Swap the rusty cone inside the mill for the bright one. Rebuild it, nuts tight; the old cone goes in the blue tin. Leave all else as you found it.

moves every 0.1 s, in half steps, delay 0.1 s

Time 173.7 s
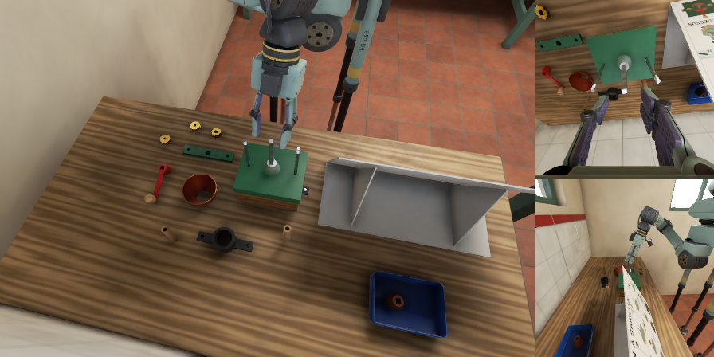C563 R496616340488593466594500467051e444580426

R480500474508466499500e486532478
R477504466508466499500e488530472
R474508463508464499500e490530472
R474514463506464500500
R471518462507464501500
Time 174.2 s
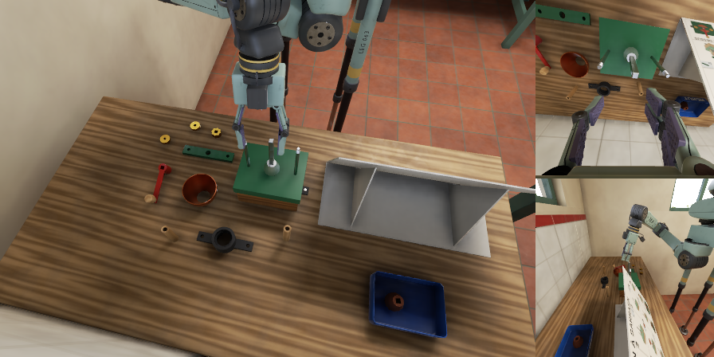C563 R490616331501596472600499499072e441589418

R470520460507464501500
R470522460505466502500
R473524461505466502500
R471526462506464504500e502518464
R471528462506464504500e505510465
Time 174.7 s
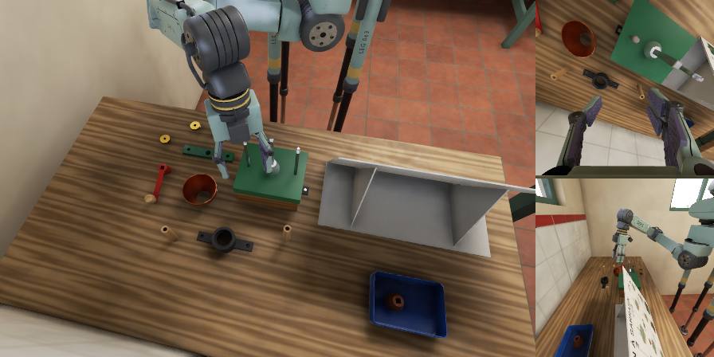C563 R482622321508598480594499533072e440596408

R472532464506466504500
R472534464506466504500
R475536465505464507500
R475538467505464507500
R476542469505464507500
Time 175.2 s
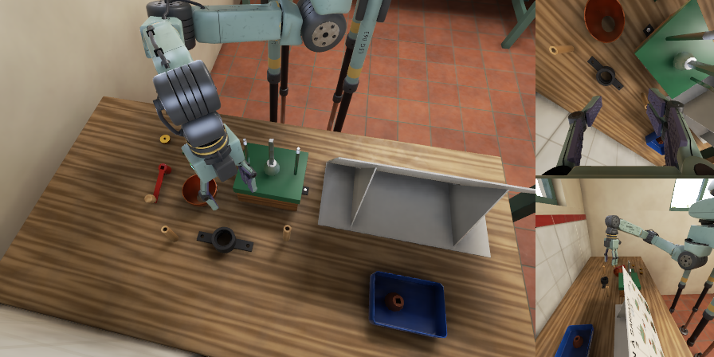C563 R474631311510599489578499563072e442601397

R477544471504466505500
R480544474502466506500e507512475
R481548475503464507500
R483550479503464507500
R486552482503466507500
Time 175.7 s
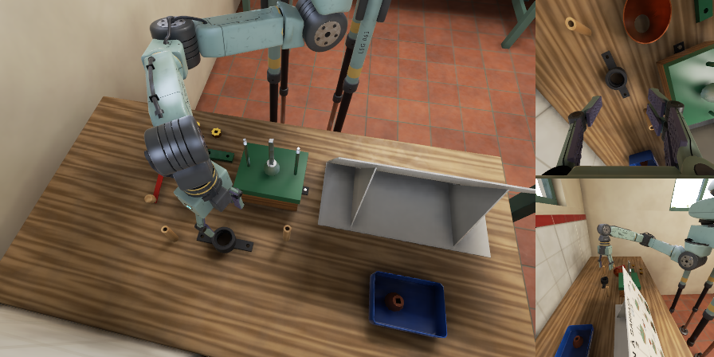C563 R468644303507600497552499586072e444606390

R490554487501466508500
R494556490501464508500e502518490
R495552493500472506500e501514497
R497546497500478506500
R498534501
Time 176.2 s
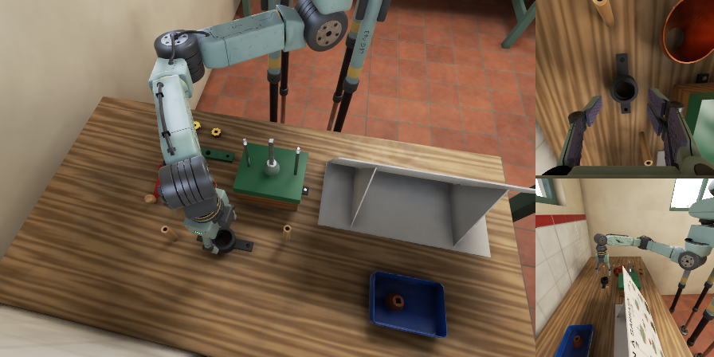C563 R466659300501600500524500597072e445612387

R500518500500496500500
hold
R500502500
hold
hold
R500514500498502501500
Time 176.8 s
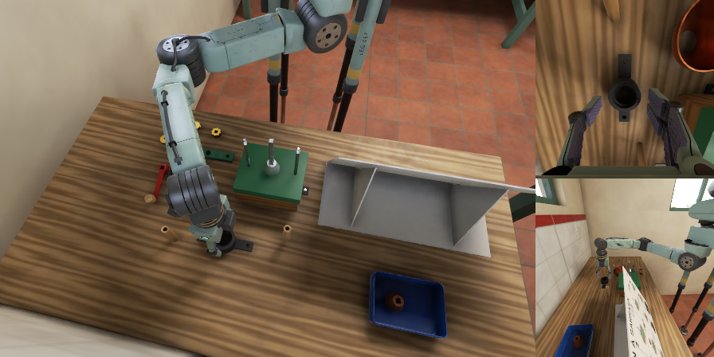C563 R466663300501600500520499598072e445613387

R500524500
R500526500
R500520500
R500510500
hold
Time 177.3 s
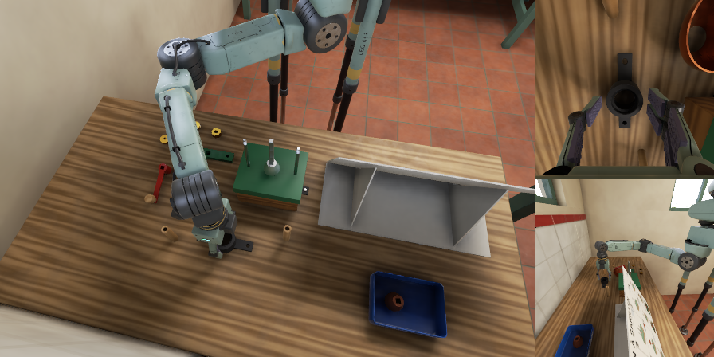C563 R466668300500600500521500598072e445616388

R500500500
R500500500500500500475
hold
hold
hold
hold
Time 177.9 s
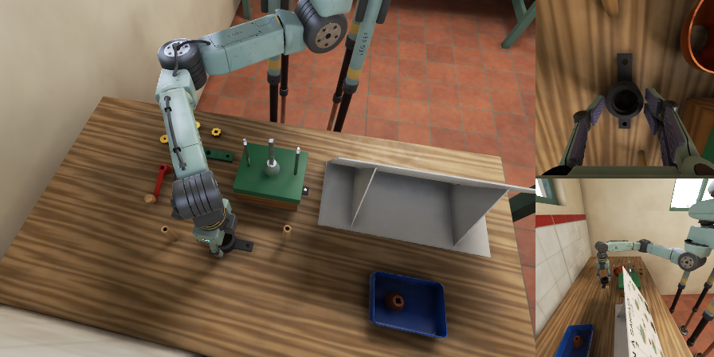C563 R466668300500600500521500598056e445616388

hold
hold
hold
R500498500
R500492500
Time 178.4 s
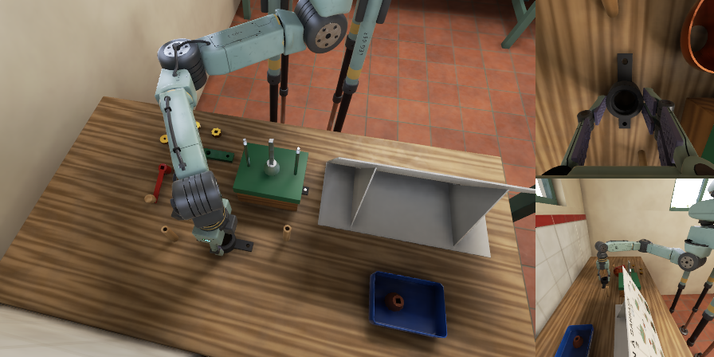C563 R466668300500600500521500598056e445616388

R500486500
R500484500
R500488500
R500492500
hold
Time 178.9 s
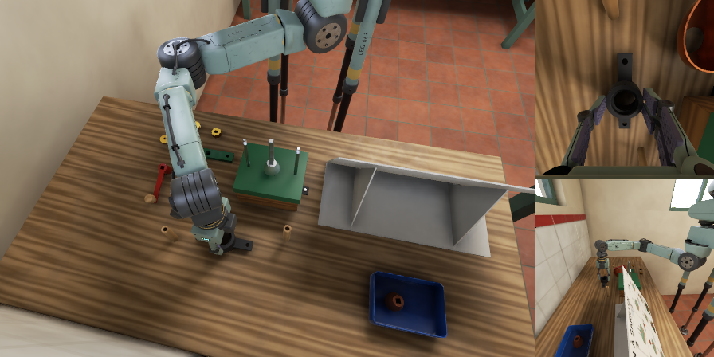C563 R466666300500600500521500598056e445615388

hold
hold
R501482502
R505464507
R513440516e498466510
R520420526e498456510
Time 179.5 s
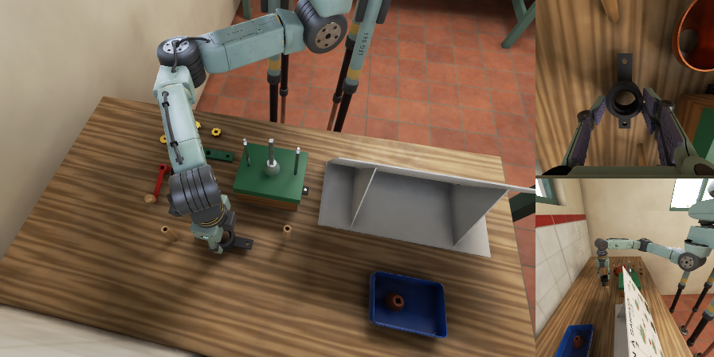C563 R467661301500600500521500598056e445612389

R525410535e498436520
R530408542e499422529
R535410548e503418533
R539410551e508414536
R539414553e508432536
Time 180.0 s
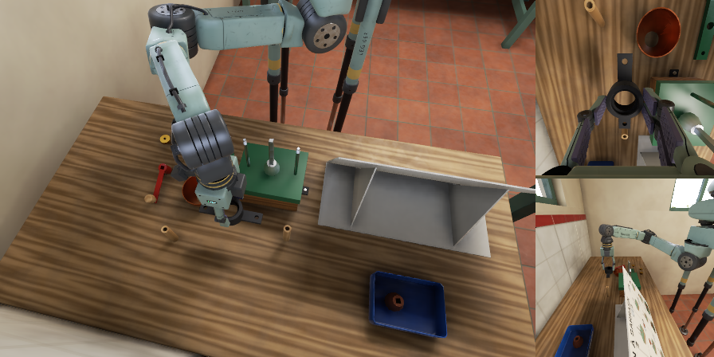C563 R475637312500600499521501598056e445592397

R542416554e507450532
R543420556e507458527
R544420558e508458529
R545426561e509462531
R544436560e508468529
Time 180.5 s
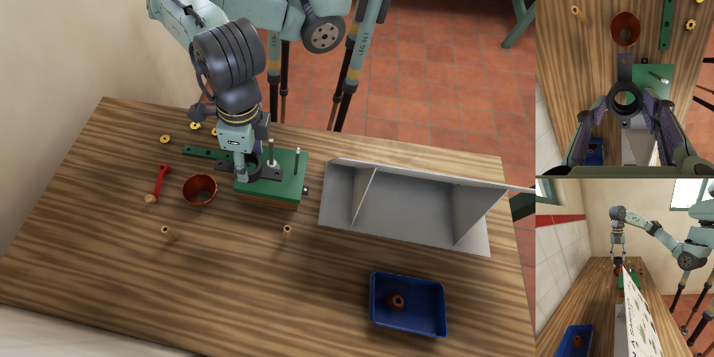C563 R487615327500600499521501598056e447579405

R540454555e506474526
R535474548e503484523
R525506533e496500517
R513530516e491514510
R504536505e492516506
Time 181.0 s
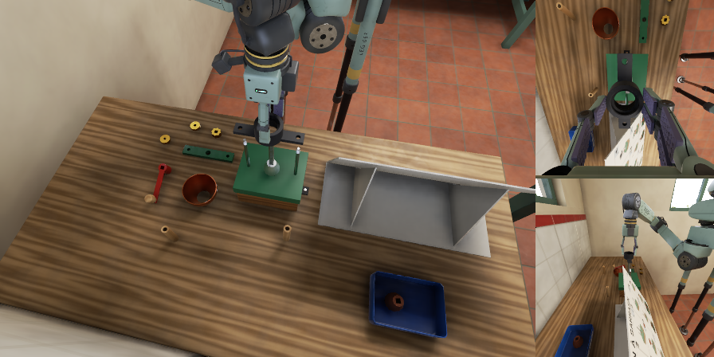C563 R496609340500600499521501598056e447577411

R501528502
R500518500
R500512500
R500506500
hold
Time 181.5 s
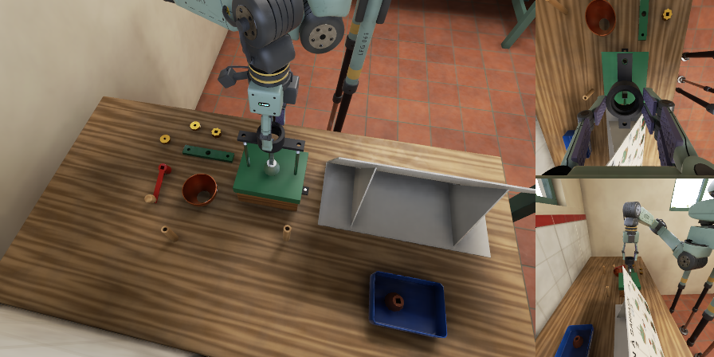C563 R496616340500600500521500598056e446580411

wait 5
R500496500
hold
hold
hold
hold
R501498502
R503500501
R502502499
R500504500
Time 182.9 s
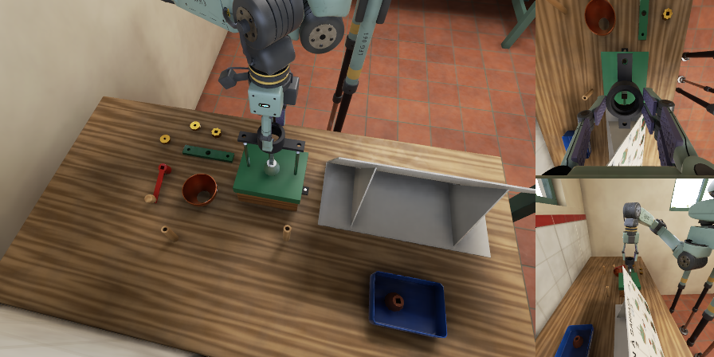C563 R496617340500600500521500598056e446580411

R500506500
R500504500
R500502500
R498502501
hold
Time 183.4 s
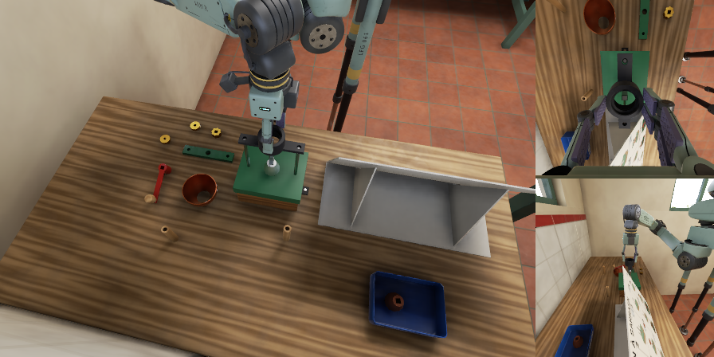C563 R496619340500600500521500598056e445581411

R501498502
hold
hold
R500510500
R500526500e495508504
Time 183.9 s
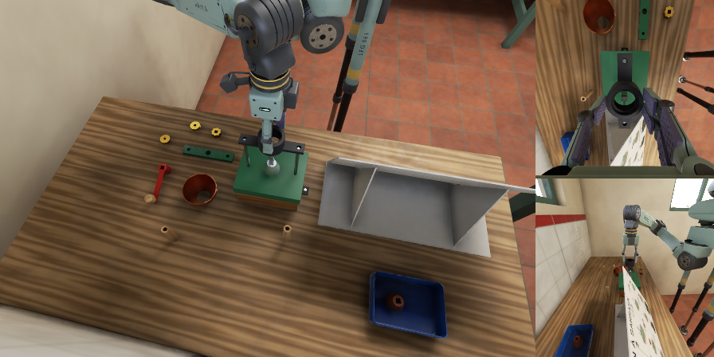C563 R496619340500600500521500598056e445582411

R500540500e493514505
R500548500e491520504
R500552500e490524502
R500552500e492524501
R501552502e492524501
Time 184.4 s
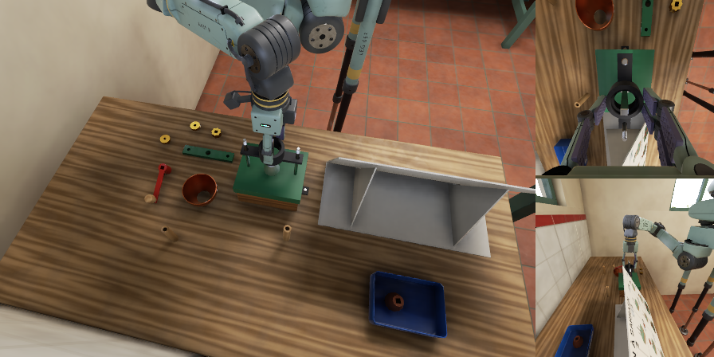C563 R496632340500600500521500598056e443587412

R500550500e492522501
R500544500e494520500
R501534502e494520500
R501522502e496512502
R500512500e498504501
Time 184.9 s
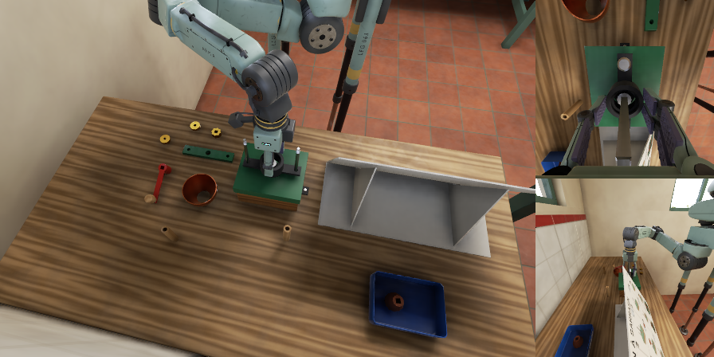C563 R496645340500600500521500598056e441593412

R500504500e499504498
R500502500500500500516
hold
hold
hold
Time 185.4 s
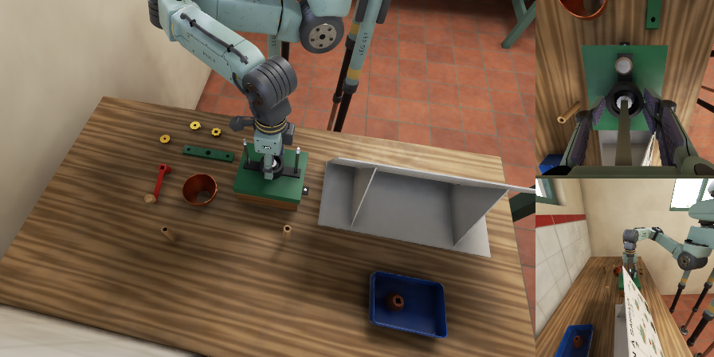C563 R496646340500600500521500598067e441594411

hold
hold
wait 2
R500486500
R500470500
R500448500e508470503
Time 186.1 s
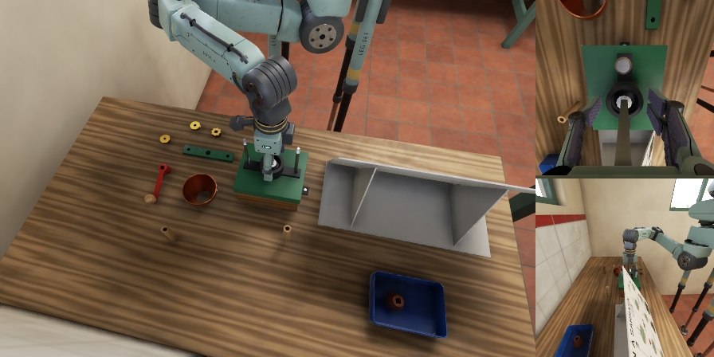C563 R496644340500600500521500598072e441592411

R500432500e512462502
R500426500e512464502
R500424500e513466499
R500426500e512468497
R498430501500502500500e513468499
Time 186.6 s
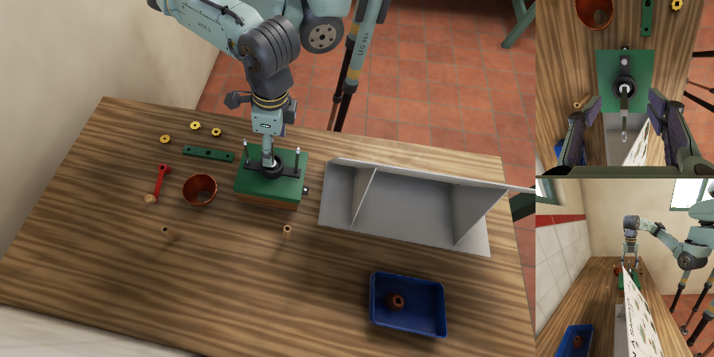C563 R496625340500600499521501598072e444583412

R489448511500504500500
R477468523500508500473
R456488544500512500500
R439508562500514500500e486524582
R432526570502514499500e489530598
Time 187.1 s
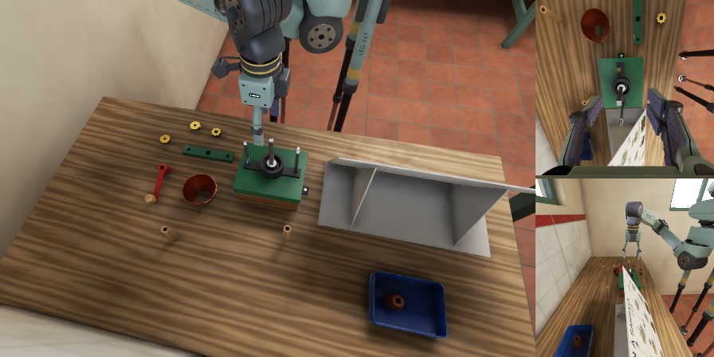C563 R489616348500600499528501596064e443583424

R435536568502514499500e504512609
R435544568501514502500e510516608
R439548567501512502500e516518602
R438558565502512499500e524514600
R441562561502512499500e524524590
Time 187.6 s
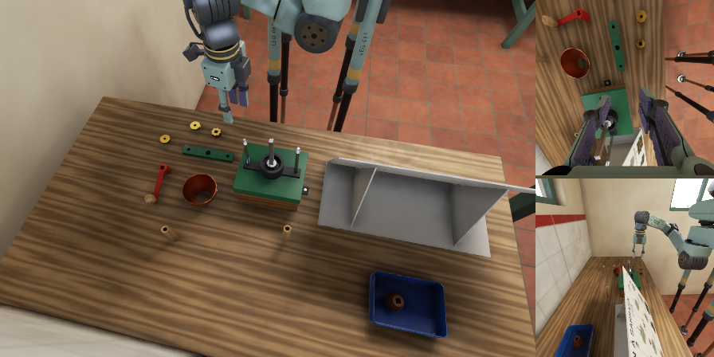C563 R471627366500600499540501592045e446588454

R445566555501512502500e518544575
R449572549501512502500e516550565
R455582547501512502500e518552558
R463586541500512500500e517552547
R473584529500512500500e513550536
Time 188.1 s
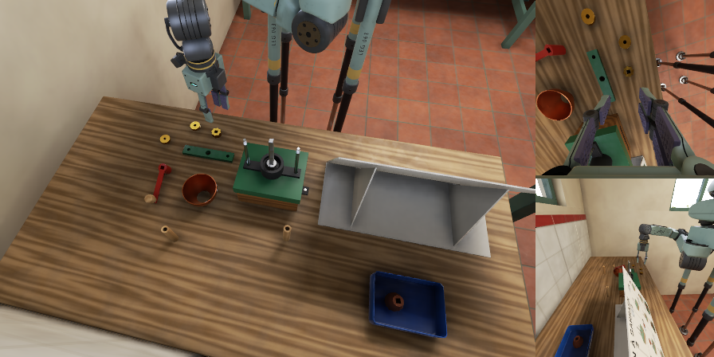C563 R457648381500600499550500587045e451602471

R484576518501512502500e508540525
R492562508501508502500e504528514
R497548503501504502500
R498532501
R500518500
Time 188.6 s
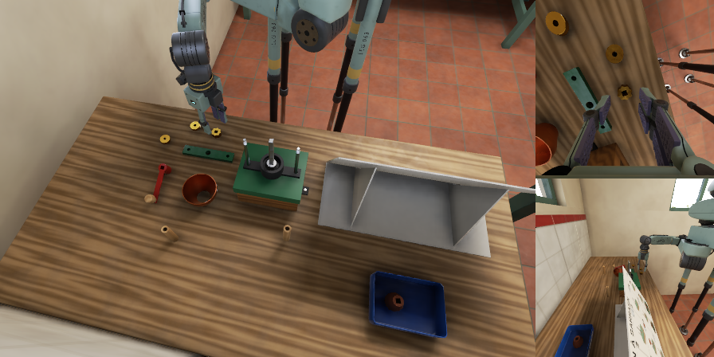C563 R454665384500600500556500583045e452610475

hold
R500502500
hold
hold
hold
R499508498500502500500
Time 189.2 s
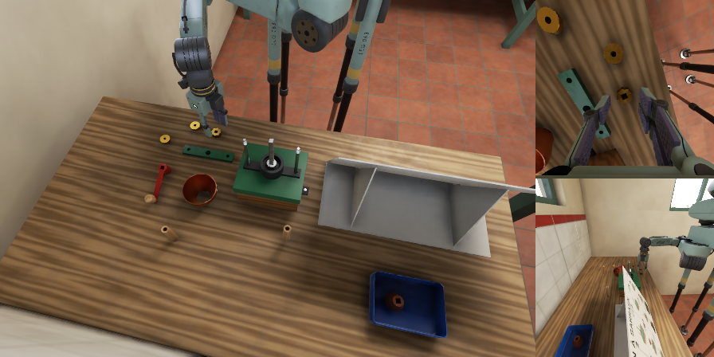C563 R454667384500600500556500583045e452611475

R497516499
R498522501
R500526500
R500522500
R500514500
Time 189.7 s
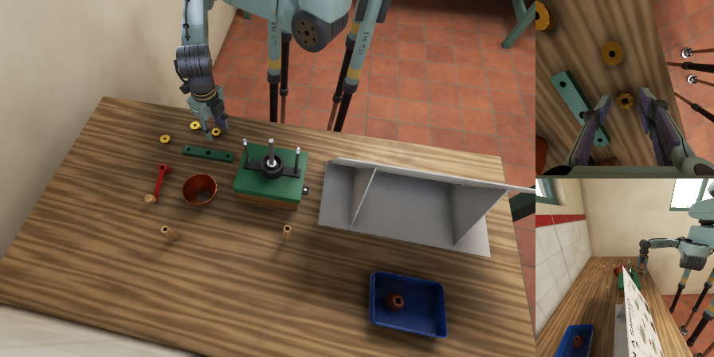C563 R454673384500600500557500582045e452614475

hold
hold
R500500500500500500477
hold
hold
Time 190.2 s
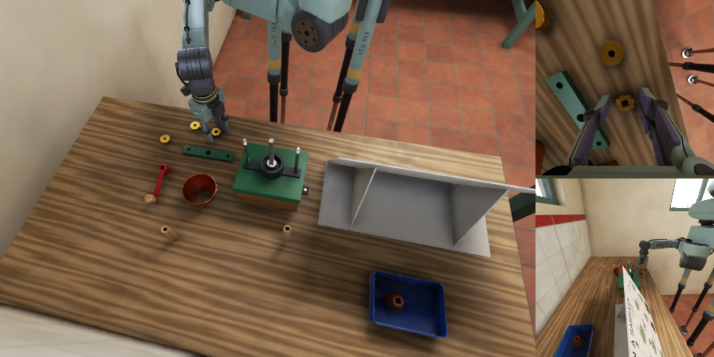C563 R454673384500600500557500582040e452614475

hold
hold
hold
hold
R500494500500500500493
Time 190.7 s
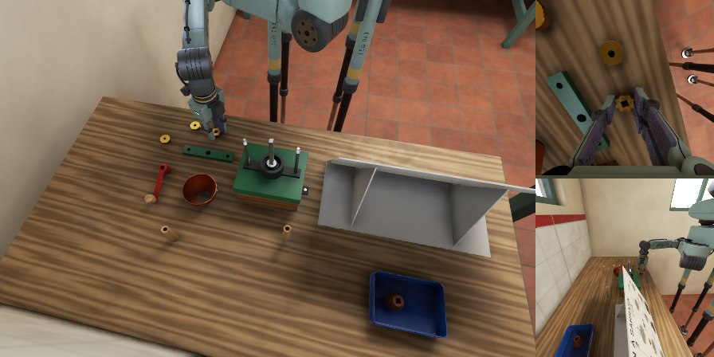C563 R453673384500600500557500582028e452614475

R500488500500500500504
R500488500
R500490500
hold
hold
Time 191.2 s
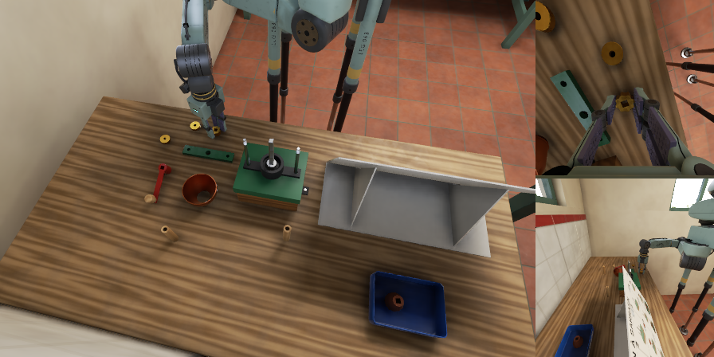C563 R454671384500600500557500582028e452613475

hold
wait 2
R502486499e500488500
R505468496e498476496
R515446485e491468478
R527430471e484458466
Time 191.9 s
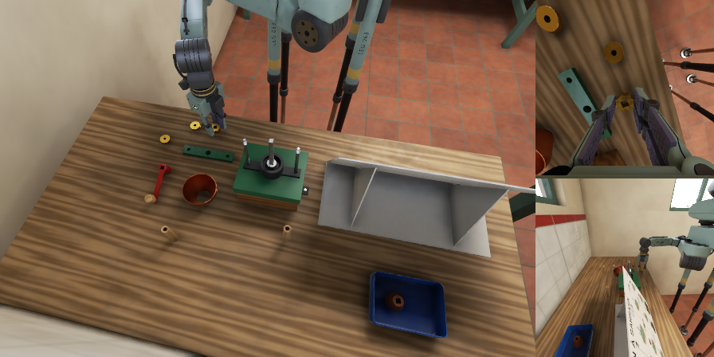C563 R455664383500600500557501582028e452609473

R538420460
R544420454
R546422450
R546426450e484444435
R551424446e489438431
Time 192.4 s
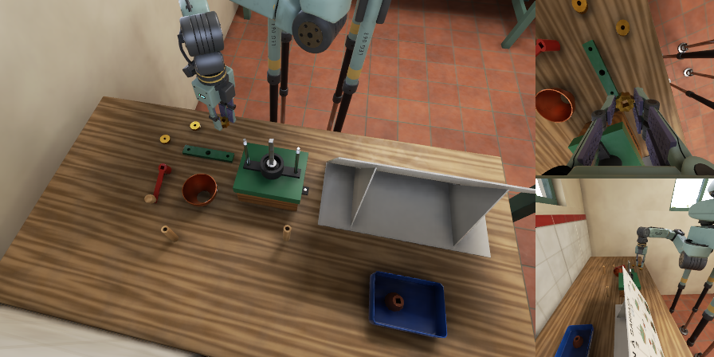C563 R467643370499600500557500582028e446594457

R551426446e492442430
R551428446e498444427
R553428445e503442425
R556432442e499464414
R557434439e497478404
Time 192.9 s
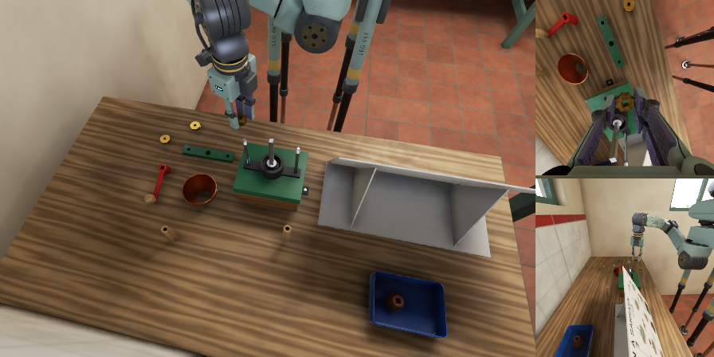C563 R482622355500600500557500582028e445580436

R554444443e499490403
R553452445e503494403
R547474452
R538494460
R520516476
